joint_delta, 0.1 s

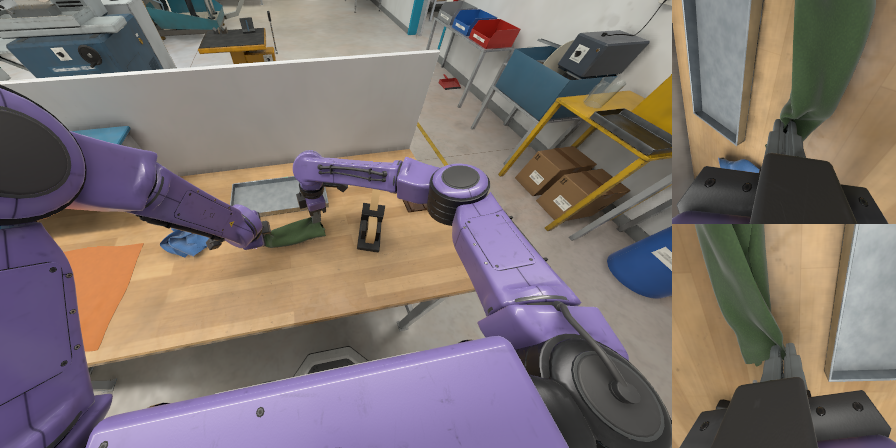R joints 88 12 77 68 -59 -92 -16, 564 -23 37, -1 0 -100, 99 16 -1, 7. L joints 137 -5 15 116 -111 -20 46, 526 155 50, 50 4 -87, -86 -7 -50, 4. Torso joints 761. Base. Head -10 55. Camera 121 -12 626, 56 -10 -82, -17 -98 0

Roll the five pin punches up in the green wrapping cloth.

R490475502468497502469499 L500500500500500500500496 B500500500
